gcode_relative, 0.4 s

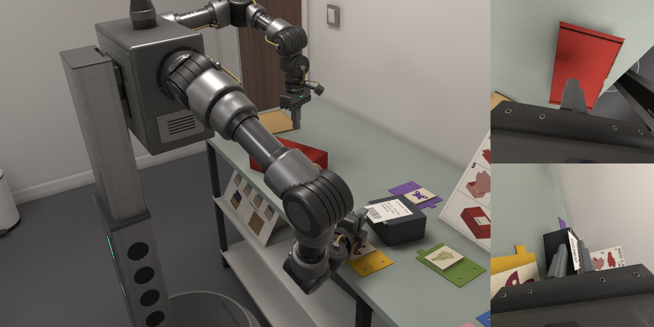R 420 -420 80, 90 44 -8, 10 -3 99, 20. L 507 10 168, 0 0 -100, -95 -32 0, 0. Base. Camera -273 -1158 809, 39 78 -48, 87 -48 -8

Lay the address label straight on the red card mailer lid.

T1 G91 G1 X16.0 Y-4.0 Z-1.2 A0.2 B-0.1 C0.3 S19.6
T2 G91 G1 X-0.1 Y0.3 Z-0.3
